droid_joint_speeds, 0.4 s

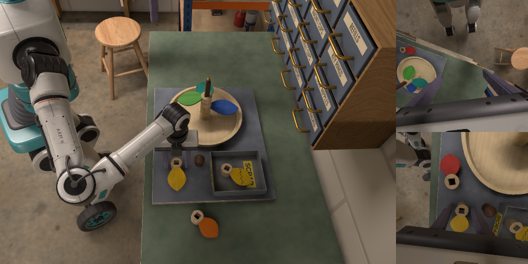R joints -34 67 34 117 -108 97 -48, 296 -487 830, 0 0 -100, 87 -49 0, 56. L joints 121 4 -95 73 -60 97 -111, 440 -28 1103, 0 0 -100, 0 100 0, 128. Torso joints 336. Camera 37 -935 1762, 34 46 -82, 84 -54 5

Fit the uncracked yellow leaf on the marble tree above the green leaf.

[0.00, 0.00, -0.01, 0.00, -0.01, -0.01, 0.00, 0.81, 0.00, 0.00, 0.00, 0.00, 0.00, 0.00, 0.00, 0.00, 0.000]
